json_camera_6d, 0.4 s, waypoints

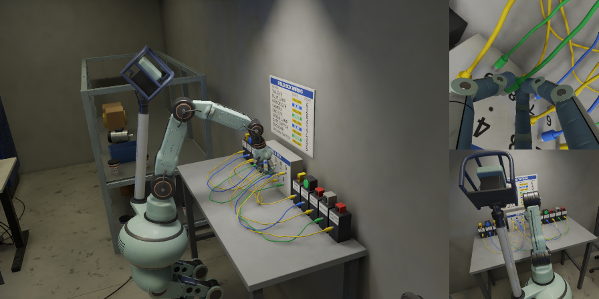R 218 113 1881, 29 86 42, -54 -22 81, 5, tips 0 -21 145, 2 2 144, -7 2 147. Base. Camera 937, -7 -93 -37
{"arm": {"position": [0.218, 0.113, 1.881], "rotation": [-0.788, 0.468, -0.399, -0.540, -0.216, 0.813], "gripper": 0.005, "thumb": [0.000, -0.021, 0.145], "index": [0.002, 0.002, 0.144], "middle": [-0.007, 0.002, 0.147]}, "base": [0.000, 0.000, 0.000]}

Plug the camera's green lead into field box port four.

{"arm": {"position": [0.220, 0.108, 1.881], "rotation": [-0.768, 0.493, -0.408, -0.560, -0.210, 0.801], "gripper": 0.019, "thumb": [0.000, -0.002, 0.136], "index": [-0.021, -0.012, 0.124], "middle": [0.023, -0.013, 0.122]}, "base": [0.000, 0.000, 0.000]}
